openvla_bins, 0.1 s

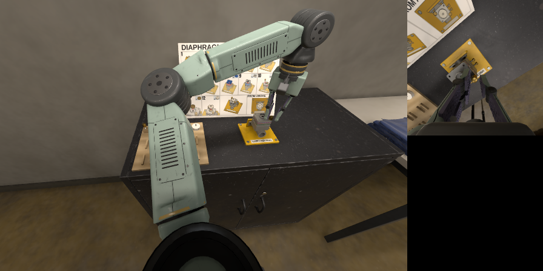R 242 -74 516, -1 71 71, 84 39 -38, 19. Camera 423, 0 -71 -71

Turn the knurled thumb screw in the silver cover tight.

128 128 128 128 100 101 41
